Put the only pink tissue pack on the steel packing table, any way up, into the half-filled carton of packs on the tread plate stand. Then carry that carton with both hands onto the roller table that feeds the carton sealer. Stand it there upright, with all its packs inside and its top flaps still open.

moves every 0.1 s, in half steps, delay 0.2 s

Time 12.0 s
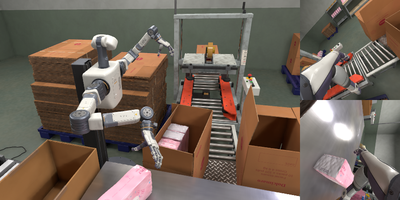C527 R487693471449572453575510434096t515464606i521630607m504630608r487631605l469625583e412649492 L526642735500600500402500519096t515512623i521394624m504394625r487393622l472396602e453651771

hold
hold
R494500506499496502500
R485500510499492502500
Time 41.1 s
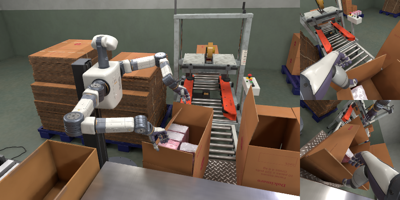C527 R508706515531594487541500591055t515512625i521582625m504582625r487582621l473584609e404652493 L560699635537587468454488412055t515488624i521419626m504418625r488418622l472416609e515643707

R482526508504500509500 L500544500
R473510512502500505500 L497542496
R470500513501500503500 L497540496
R470496513 L497536496
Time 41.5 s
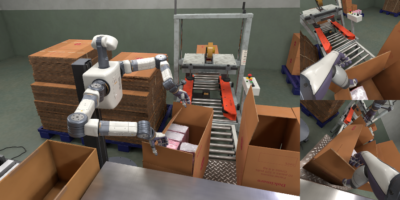C527 R505713517521597491541500591055t515512625i520582625m504582625r487582621l473584609e408653492 L560708635537587468454488412055t515488624i521419626m504418625r488418622l472416609e516647707

R473498512i502499500 L498530495
R479502509 L498520495
R485504506 L499514497
R489506503
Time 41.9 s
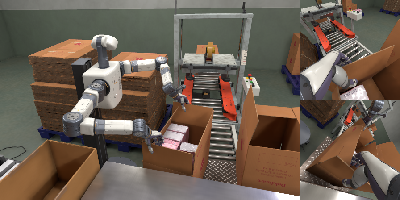C527 R499711519521597491541499591055t515512625i519582625m504582625r487582621l473584609e403652493 L560715634537587468454488412055t515488624i521419626m504418625r488418622l472416609e516651705

R495508502i503499500
hold
hold
R498512499496498498500t500505500i501495501m500495500r500495500l500496500 Lt500494500i500505500m500505500r500505500l500507500
R502512496494498494500
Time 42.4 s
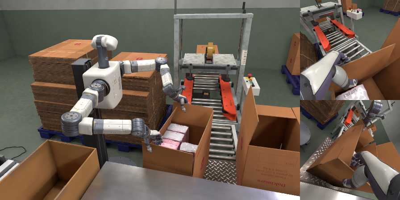C527 R498711520521597492542499591055t515512625i520582625m504582625r487582621l473584609e401652493 L560716634537587468454488412055t515488624i521419626m504418625r488418622l472416609e516652705

R507514495491498488500i500495500m500495500r500495500l500496500 Li500505500m500505500r500505500l500507500
R511518492487498482500t500504500m500495500r500495500l500496500 Lt500496500i500505500m500505500r500505500l500506500
R516522488486498476500t500504500i501495500m500495500r500495500l500496500 Lt500496500i500506500m500505500r500505500l500506500
R519522485483498473500t500504500i501495500m500495500r500495500l500496500 Li500506500m500505500r500505500l500506500
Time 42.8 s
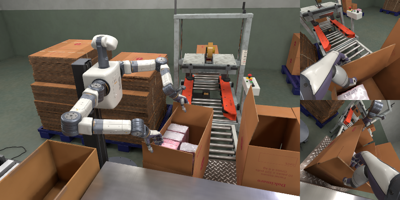C527 R499711519526596490541499591048t515516625i520581626m504577625r487578622l473580609e400652493 L560716634537587468454488412045t515483624i521423626m504423625r488422622l472422609e516652705

R517520486485498474500t500504500m500495500r500495500l500496500 L498500499t500496500i500506500m500505500r500505500l500506500
R513520489487498477500t500504500i502495500m500495500r500495500l500496500 Lt500496500i500506500m500505500r500505500l500505500
R507516490489498483500t500505500m500495500r500495500l500496500 Lt500496500i500506500m500505500r500505500l500505500
R504512493492498489500t500505500m500495500r500495500l500495500 Lt500496500i500506500m500505500r500505500l500505500
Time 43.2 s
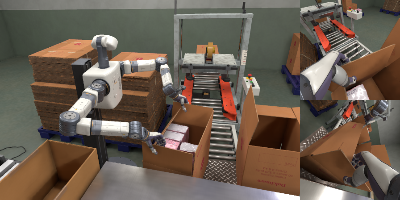C527 R505714517543588482541499591040t515520625i519579625m504571625r487571622l473576609e398652493 L560716634537587468454488412034t515479624i521430626m504429625r488428622l472430609e516652705

R500510496t500505500i502500500m500495500r500495500l500495500 Lt500495500i500506500m500505500r500505500l500505500
Rt500505500m500495500r500495500l500495500 Lt500495500i500506500m500505500r500505500l500504500
Rt499505500m500495500r500495500l500495500 Lt500495500i500506500m500505500r500505500l500504500
Rt499505500i502500500m500495500r500495500l500495500 Lt500495500i500506500m500505500r500505500l500504500
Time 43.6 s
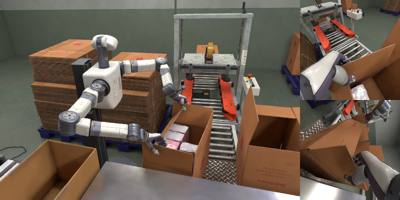C527 R507715516551583478541499591031t516526625i519579625m504565625r487565622l473570609e397652494 L560716634537587468454488412023t515474624i521438626m504435625r488435622l472436609e516652705

Rt500505500m500495500r500495500l500495500 Lt500495500i500506500m500505500r500505500l500504500
Rt500505500i502500500m500495500r500495500l500495500 Lt500495500i500507500m500505500r500506500l500504500
Rt500505500m500495500r500495500l500495500 Lt500495500m500505500r500506500l501504500
Rt500505500m500495500r500495500l500495500 Lt500495500m500505500r500506500l501504500
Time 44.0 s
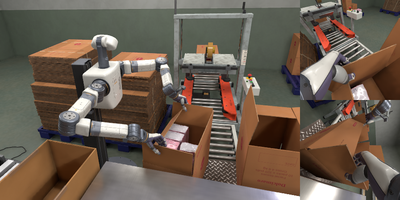C527 R507715515551583478541499591024t515532625i519582625m504559625r487559622l473564609e397652494 L560716634537587468454488412010t515468625i521445626m504441626r488441622l472441609e516652705

Rt500505500i502500501m500495500r500495500l500495500 Lt500499500m500506500r500505500l500504500
Rt500505500l500494500 Lt501484494i499511496m500503498r500507500l500506500
Rt501509497i502495500m500498498r500509500l500507500 Lt504468485i498520491m500506496
Rt503526488i501484498m500494496 Lt506457474i497527486m501509493
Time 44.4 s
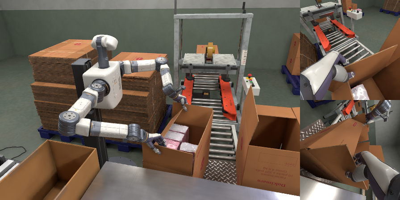C527 R507715515551583478541499591016t515537625i519583625m504554626r487553622l473558609e397652494 L560716634537587468454488412002t515465625i521448626m504447626r488448622l473446609e516652705

Rt505539477i501475495m501489493 Lt506459475i497527485r502508496
Rt506538475i501477495m501484491 Lt506459476i497528485m501510495r502509495l500501500
Rt506538476m501480489r501493498l500498500
Ri501494500m500477488r501493498 Lm499509495r501508496
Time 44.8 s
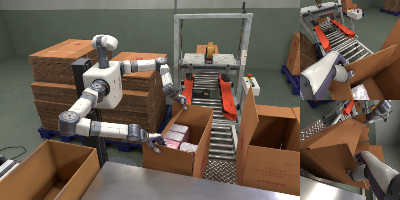C527 R507715515551583478541499591007t515542623i519574624m504556626r487562622l473564609e397652494 L560716634537587468454488412000t516461624i521449626m505449624r487451623l472450609e516652705

Ri500497500m499476487 Lt505459475i497528485
Rr500498499
hold
R497504501498500499500
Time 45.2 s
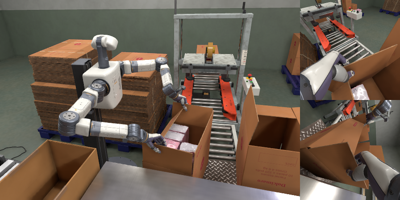C527 R507715515551583478541499591002t516544623i519566623m504556626r488558621l473562609e397652494 L560716634537587468454488412000t516462624i521449626m505449624r487451622l472451609e516652705

hold
hold
Lm501508496r503509495
hold
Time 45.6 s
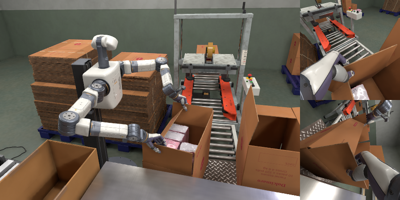C527 R507715515551583477541500591002t515544623i519566623m503556626r488558621l473562609e397652494 L560716634537587468454488412000t516462624i521449626m505449624r487451622l472451609e516652705

hold
Rt502520491i501498500m501487494
Rt500499500i500499500m500499500r500499500 Lt505459476r501508496
Rt500498500i500502500m500502500r500502500l500502500
Rt500497500i500504500m500504500r500505500l500505500
Rt500486500i501513501m500511499r500510500l500509500
Rt500471500i502526502m500526499r500519501l500513500
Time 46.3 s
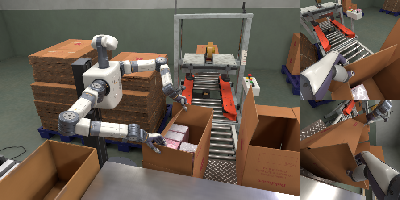C527 R507715515551583477541500591007t515541623i518567623m503558627r488559621l473563609e397652494 L560716634537587468454488412000t516462624i521449626m505449624r488451622l472451609e516652705

Rt500476501i502530501m501519499l500513500
Ri503528499r500511500l500511500
Ri504521497 Lm500507497r502509495l501501500
Ri505513497
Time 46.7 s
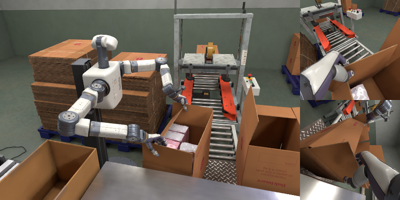C527 R506715514551583477541499591054t515516624i519591625m503580626r488577622l473578610e396652494 L560716634537587468454488412000t516462624i521449626m505449624r487451622l472451609e516652705

Ri505508498m500499500
R502502505i504504499 Lm500507496l502502499
R502502505499498502500i503501499
R502500505500498504500i502498500
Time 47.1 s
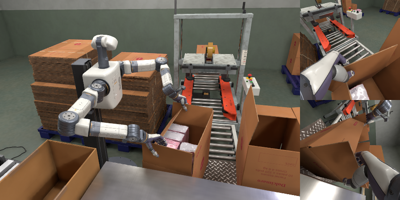C527 R506715514551583477541499591062t515514624i522603624m504580625r487580621l473582610e396652494 L560716634537587468454488412000t516462624i521449626m505449625r488451622l473451609e516652705

R500498504502500508500i502497500
R500498504504500514500i501498500
R497496505507500520500i501498500
R494494506511500526500i500498500
